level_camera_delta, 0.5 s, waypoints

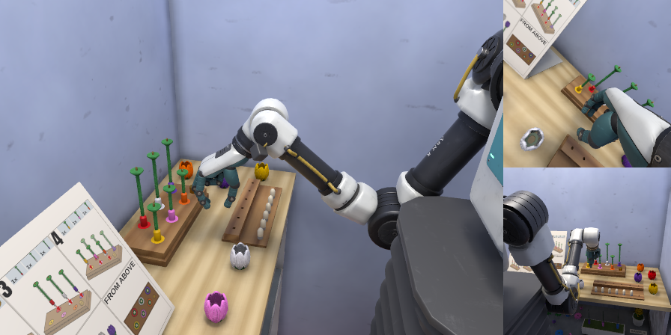R -64 471 704, -1 100 0, -100 -1 2, 30, tips 15 25 124, 24 69 125, 6 70 125, -10 40 65, -21 39 59. Base. Camera 597, 1 48 88, 100 -3 0

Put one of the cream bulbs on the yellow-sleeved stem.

R597559521500505499501t500499500i500500501m500499500r500500500l500500500 B500500500
